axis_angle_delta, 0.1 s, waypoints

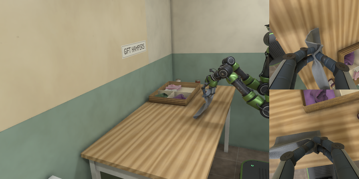R 491 -71 963, 46 2 -89, -14 -99 -9, 0, tips 0 -8 144, 12 6 147, -12 9 146. L 491 144 962, 28 -10 -96, 88 -36 29, 0, tips 0 11 145, 12 -6 146, -12 -6 147. Base. Camera 237 1667 1500, 46 -84 -29, -88 -46 -8

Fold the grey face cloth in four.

right position: -2.2 0.1 -1.7; rotation: -0.10 0.47 0.88 1.1; thumb: 0.0 1.4 -0.7; index: 0.0 -1.4 -0.7; middle: 0.0 -1.1 -0.5
left position: -2.3 0.1 -1.7; rotation: -0.38 -0.93 -0.05 3.0; thumb: 0.0 -1.4 -0.7; index: 0.0 0.9 -0.4; middle: 0.0 1.4 -0.7
base: 0.0 0.0 0.0
